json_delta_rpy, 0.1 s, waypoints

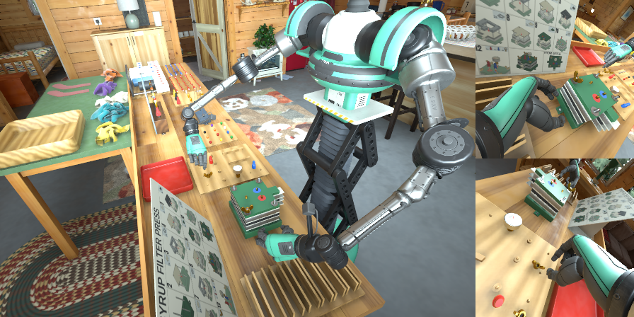R 518 -203 71, 1 1 -100, 9 100 1, 9, tips 15 30 124, 15 64 126, 7 44 74, -10 40 66, -22 39 60. L 449 246 87, -35 -75 -56, -94 30 17, 45, tips 15 -17 124, 24 -77 125, 7 -77 125, -10 -40 66, -21 -40 59. Base. Camera 735 661 719, -33 -74 -58, -90 44 -5

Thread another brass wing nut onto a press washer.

{"right": {"position": {"x": 1.1, "y": 0.7, "z": -25.4}, "grip": 0.10, "thumb": {"thumb_x": 0.8, "thumb_y": -0.4, "thumb_z": 0.5}, "index": {"index_x": -0.1, "index_y": -0.2, "index_z": 0.0}, "middle": {"middle_x": -0.1, "middle_y": -0.1, "middle_z": -0.7}, "ring": {"ring_x": -0.1, "ring_y": 0.1, "ring_z": -0.6}, "little": {"little_x": 0.3, "little_y": 0.0, "little_z": 0.1}}, "left": {"position": {"x": -0.3, "y": -0.2, "z": 0.2}, "thumb": {"thumb_x": 0.2, "thumb_y": -0.1, "thumb_z": 0.0}, "index": {"index_x": -0.9, "index_y": 0.3, "index_z": -0.1}, "middle": {"middle_x": 0.0, "middle_y": 0.1, "middle_z": 0.0}, "ring": {"ring_x": 0.0, "ring_y": 0.0, "ring_z": 0.2}, "little": {"little_x": -0.5, "little_y": 0.0, "little_z": -0.7}}, "base": {"forward": 0.2, "left": -0.3, "turn_left": 0.0}}
